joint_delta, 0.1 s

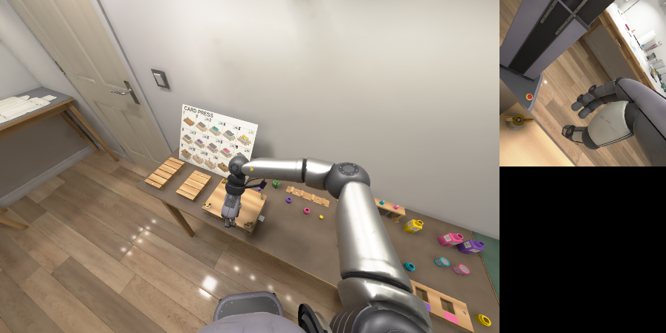R joints 88 25 75 90 126 76 81, 384 24 922, 0 0 -100, -90 43 0, 20, tips 13 23 105, 20 55 105, 5 55 105, -8 34 56. Torso joints 824. Base. Head -5 49. Camera 129 -8 1494, 66 -6 -75, -9 -100 0

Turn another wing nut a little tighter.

R498455497457488583382499t500500500i500500500m500500500r500500500 B500500500
